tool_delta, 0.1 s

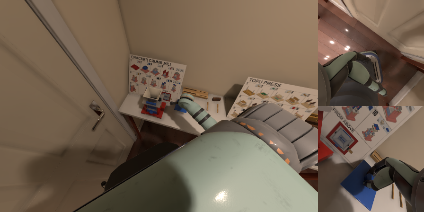R 168 647 427, 0 100 0, 32 0 95, 15, tips 13 25 104, 17 53 105, 3 53 105. L -261 945 -19, 34 51 79, 25 -86 44, 81, tips 13 10 103, 18 -89 104, 3 -90 105. Base. Head -29 57. Camera 1562, 0 84 54, 100 0 0

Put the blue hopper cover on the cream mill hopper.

R509510466500500485485t501515495i500491497m500495498 L500500500500500500500t500500500 B500500500
